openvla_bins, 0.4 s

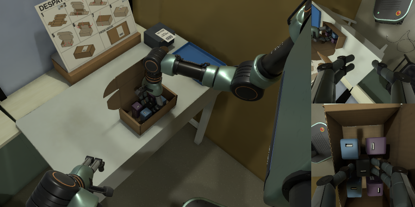R -23 6 1091, -10 66 75, -72 -57 40, 36, tips 0 -27 145, 12 26 147, -12 25 146. L -166 202 714, 9 14 99, -22 97 -12, 40, tips 0 29 145, 12 -28 146, -12 -28 146. Base. Camera 926, 3 -60 -80

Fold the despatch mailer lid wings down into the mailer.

133 105 91 128 128 128 73 128 128 128 128 128 128 128 128 128 128 128 128 128 128 128 80 128 128 128 128 128 128 128 128 128 128 128 128
